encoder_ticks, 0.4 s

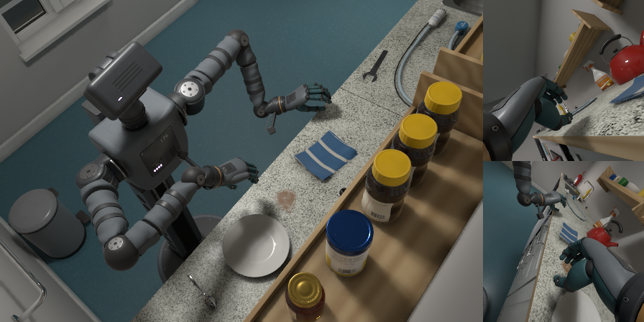R joints 102 25 -96 125 -106 41 -146, 306 109 1039, 4 16 -99, 22 96 17, 36, tips 15 21 124, 21 72 125, 4 72 125, -12 73 121, -28 75 109. L joints 71 101 -136 112 -59 -90 149, 319 539 981, 70 60 -40, -34 -23 -91, 30, tips 15 -25 124, 21 -69 125, 4 -70 125, -13 -70 122, -28 -72 109. Torso joints 751. Camera 866 -317 2136, -45 36 -82, 76 64 -14
3212,2335,952,3475,841,2512,390,36,15,21,124,21,72,125,4,72,125,-12,73,121,-28,75,109,2858,3193,503,3321,1379,1019,3744,30,15,-25,124,21,-69,125,4,-70,125,-13,-70,122,-28,-72,109,751

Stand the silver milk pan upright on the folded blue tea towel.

3212,2336,952,3475,841,2512,390,36,15,21,125,21,73,126,4,72,125,-13,72,122,-28,75,109,2861,3219,535,3355,1391,1061,3708,33,15,-22,124,21,-71,125,4,-72,125,-13,-72,122,-28,-74,109,752
